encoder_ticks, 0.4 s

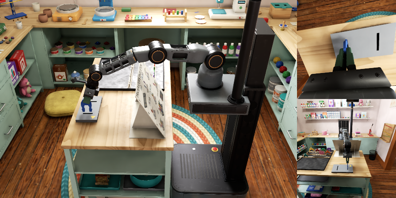R joints -11 74 38 -3 47 -170, 741 134 889, 36 1 -93, 4 -100 0, 5. Torso joints 536. Base. Camera 338 1575 1879, 3 -83 -56, -100 -3 -1
1927,2892,2483,2013,2585,117,5,536,0,0,2048

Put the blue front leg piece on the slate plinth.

1927,2890,2493,2013,2578,118,3,536,0,0,2048
